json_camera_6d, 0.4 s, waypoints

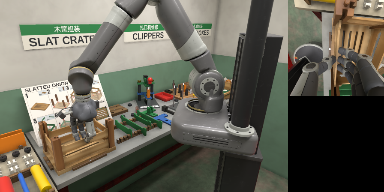R -244 172 847, -6 91 41, -66 -34 67, 1, tips 0 -11 175, 30 14 177, 0 13 178, -30 13 178. Base. Camera 570, 0 -94 -34
{"arm": {"position": [-0.244, 0.172, 0.847], "rotation": [-0.749, 0.233, -0.621, -0.660, -0.344, 0.668], "gripper": 0.001, "thumb": [0.000, -0.011, 0.175], "index": [0.030, 0.014, 0.177], "middle": [0.000, 0.013, 0.178], "ring": [-0.030, 0.013, 0.178]}, "base": [0.000, 0.000, 0.000]}

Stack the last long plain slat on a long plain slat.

{"arm": {"position": [-0.244, 0.180, 0.850], "rotation": [-0.749, 0.230, -0.622, -0.660, -0.346, 0.667], "gripper": 0.000, "thumb": [0.000, 0.000, 0.170], "index": [0.030, 0.008, 0.175], "middle": [0.000, 0.007, 0.175], "ring": [-0.030, 0.006, 0.175]}, "base": [0.000, 0.000, 0.000]}
